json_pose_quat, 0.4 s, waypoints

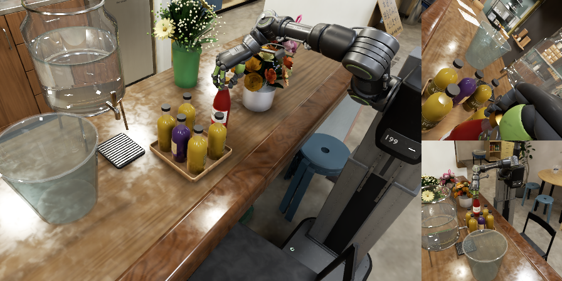R 319 -496 223, 9 -5 -100, 87 -49 10, 22, tips 15 31 113, 26 68 114, 7 71 115, -12 47 55, -25 45 51. Camera 986 -6 744, -58 -46 -68, -67 74 7
{"arm": {"position": [0.319, -0.496, 0.223], "rotation": [0.041, 0.862, 0.504, 0.025], "gripper": 0.022, "thumb": [0.015, 0.031, 0.113], "index": [0.026, 0.068, 0.114], "middle": [0.007, 0.071, 0.115], "ring": [-0.012, 0.047, 0.055], "little": [-0.025, 0.045, 0.051]}}

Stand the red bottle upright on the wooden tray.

{"arm": {"position": [0.335, -0.516, 0.223], "rotation": [0.047, 0.877, 0.477, 0.026], "gripper": 0.007, "thumb": [0.020, 0.055, 0.103], "index": [0.025, 0.063, 0.112], "middle": [0.006, 0.056, 0.109]}}
